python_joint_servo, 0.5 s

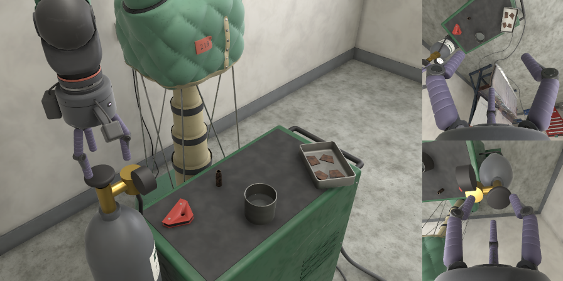R joints 36 29 23 63 -20 55 128, 512 -556 1078, -1 0 -100, 45 -89 0, 69. L joints -33 49 -8 67 -17 83 37, 565 -90 1343, 0 0 -100, 0 100 0, 102. Torso joints 403. Camera 1037 -742 1510, -61 50 -61, 66 75 -4
right.servo_j([0.624, 0.499, 0.405, 1.103, -0.353, 0.956, 2.234])
right.gripper.move(0.069)
left.servo_j([-0.579, 0.850, -0.132, 1.170, -0.294, 1.455, 0.642])
left.gripper.move(0.102)
torso.move(0.403)

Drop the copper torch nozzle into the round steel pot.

right.servo_j([0.496, 0.283, 0.559, 1.384, -0.434, 0.793, 2.273])
right.gripper.move(0.059)
left.servo_j([-0.580, 0.853, -0.132, 1.167, -0.294, 1.456, 0.642])
